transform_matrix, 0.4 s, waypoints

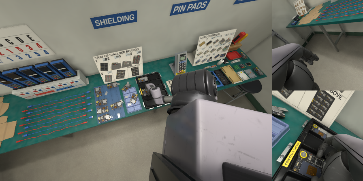R 162 -471 6, 5 2 -100, 39 -92 0, 26, tips 15 19 108, 24 77 110, 5 45 64, -12 42 57, -27 39 53. L 299 359 194, 0 0 -100, -100 0 0, 96, tips 15 12 123, 26 -105 124, 5 -106 125, -16 -106 122, -40 -102 103. Base. Head -76 66. Camera 174 -58 900, 10 -40 -91, -97 -24 0
right matrix: 0.921 0.386 0.054 0.162 0.386 -0.922 0.022 -0.471 0.058 0.001 -0.998 0.006; gripper: 0.026; thumb: 0.015 0.019 0.108; index: 0.024 0.077 0.110; middle: 0.005 0.045 0.064; ring: -0.012 0.042 0.057; little: -0.027 0.039 0.053
left matrix: 0.001 -1.000 0.000 0.299 -1.000 -0.001 -0.001 0.359 0.001 0.000 -1.000 0.194; gripper: 0.096; thumb: 0.015 0.012 0.123; index: 0.026 -0.105 0.124; middle: 0.005 -0.106 0.125; ring: -0.016 -0.106 0.122; little: -0.040 -0.102 0.103
base: 0.000 0.000 0.000
head: -1.326 1.148

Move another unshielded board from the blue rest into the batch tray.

right matrix: 0.921 0.386 0.053 0.165 0.385 -0.923 0.019 -0.471 0.057 0.003 -0.998 0.014; gripper: 0.031; thumb: 0.015 0.015 0.109; index: 0.024 0.079 0.111; ring: -0.011 0.041 0.058; little: -0.027 0.038 0.053
left matrix: 0.001 -1.000 0.000 0.299 -1.000 -0.001 -0.001 0.360 0.001 0.000 -1.000 0.194
head: -1.325 1.148
